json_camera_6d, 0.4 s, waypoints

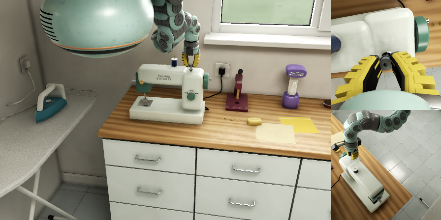R 124 -227 1669, 3 81 59, 98 9 -17, 15. Camera 866, -1 -89 -46
{"arm": {"position": [0.124, -0.227, 1.669], "rotation": [0.191, -0.580, 0.792, 0.981, 0.089, -0.172], "gripper": 0.015}}

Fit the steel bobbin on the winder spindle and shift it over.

{"arm": {"position": [0.126, -0.225, 1.668], "rotation": [0.192, -0.581, 0.791, 0.981, 0.086, -0.176], "gripper": 0.011}}
